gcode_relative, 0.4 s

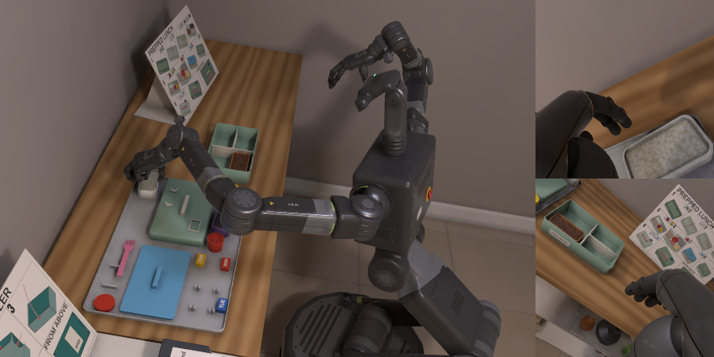R 311 -274 282, 0 -1 -100, 94 34 0, 96, tips 15 -12 123, 21 106 124, 4 106 125, -13 107 122, -28 104 102. L 721 271 77, 7 -14 -99, -90 -44 0, 64, tips 15 -7 124, 24 -86 126, 6 -86 126, -10 -40 66, -21 -39 59. Base. Camera -129 1528 1321, 27 -73 -62, -89 -44 12

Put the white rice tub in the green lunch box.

T2 G91 G1 X0.5 Y-1.0 Z-0.2 A0.0 B0.0 C0.0 S64.1
